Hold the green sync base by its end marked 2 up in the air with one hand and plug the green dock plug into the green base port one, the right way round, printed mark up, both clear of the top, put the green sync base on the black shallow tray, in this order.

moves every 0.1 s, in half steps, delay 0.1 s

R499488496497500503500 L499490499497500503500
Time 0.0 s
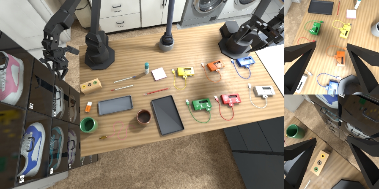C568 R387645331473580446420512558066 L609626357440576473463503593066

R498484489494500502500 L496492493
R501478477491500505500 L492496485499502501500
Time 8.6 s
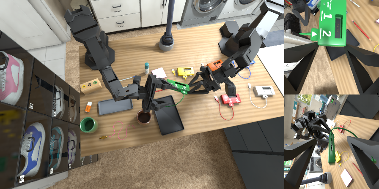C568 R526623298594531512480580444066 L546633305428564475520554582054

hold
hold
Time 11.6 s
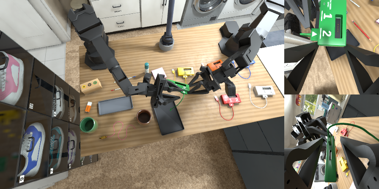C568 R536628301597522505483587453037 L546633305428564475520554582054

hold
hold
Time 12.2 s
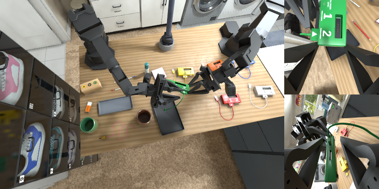C568 R536628301597522505483587453037 L546633305428564475520554582054

R510474505497498497484
R512474505496496498500
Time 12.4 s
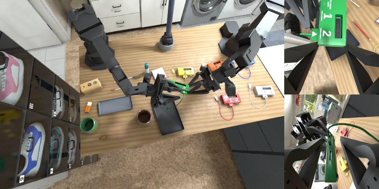C568 R536628301597522505483587453033 L546633305428564475520554582054

R518476508496492501500
R522476513496488504500
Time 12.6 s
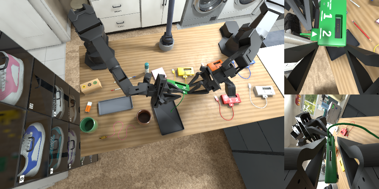C568 R536628302597523506482586453021 L546633305428564475520554582054

R525476516494486505500
R526476517494484505479
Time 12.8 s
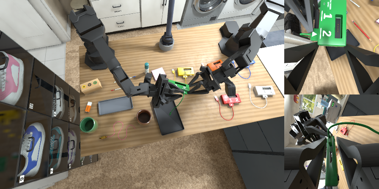C568 R538629302596526509482586452021 L546633305428564475520554582054

R522476515494486505500
R516476512
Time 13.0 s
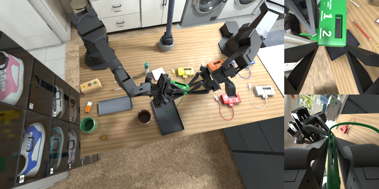C568 R539629303595528512481585451006 L546633305428564475520554582054

hold
R513474512497494497500
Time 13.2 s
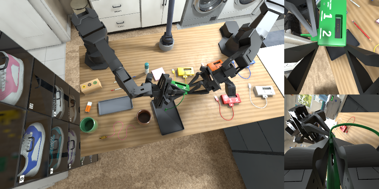C568 R539629303595530513480585450005 L546633305428564475520554582054

hold
hold
